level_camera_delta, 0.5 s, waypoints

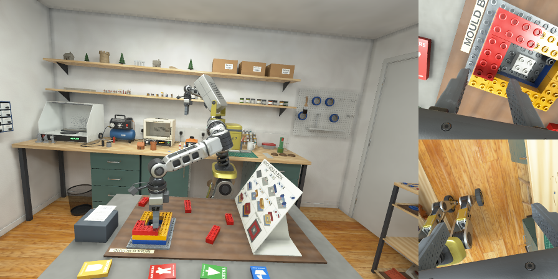R -192 96 1676, 0 100 0, -1 0 100, 110. L -171 452 661, 0 100 0, -21 0 98, 51. Base. Camera 1379, 1 18 98, 100 -7 0

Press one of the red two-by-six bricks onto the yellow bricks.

R500500500 L653522539500431500501 B500500500
